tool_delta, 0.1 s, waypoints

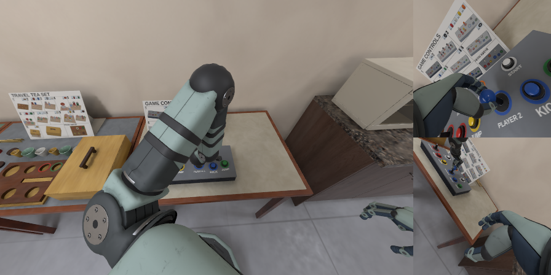R 407 387 44, 0 100 0, -24 0 97, 53, tips 13 6 105, 20 72 105, 5 72 105, -8 34 55. L -44 604 373, 0 100 0, 28 0 -96, 26, tips 19 -20 105, 19 -60 105, 4 -58 105, -8 -34 51. Base. Head 36 49. Camera 1519, 0 76 65, 100 0 0

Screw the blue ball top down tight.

R500500500501499499500t500500500i500500500m500500500r500500500 L500499498501500521485t492478493i500512497m500509496r500500498 B500500500 E498500
